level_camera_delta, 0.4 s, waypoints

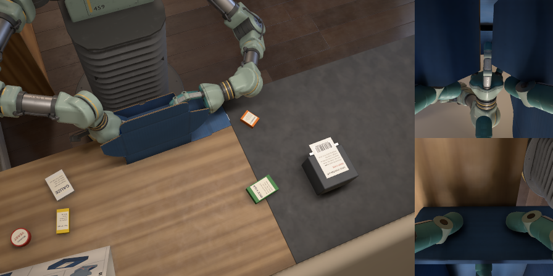R -197 1139 479, 24 97 9, 13 -12 98, 46, tips 0 -32 147, 29 17 147, -23 13 145. L -25 1094 556, -92 16 -36, 39 50 -77, 48, tips 0 32 145, 25 -20 144, -28 -16 145. Base. Camera 2024, 6 92 39, 100 -6 0

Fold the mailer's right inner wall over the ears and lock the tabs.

R502511500490501525499t500501499i495502500m498502501 L499510501501500502513t500507502i509501501m495497501
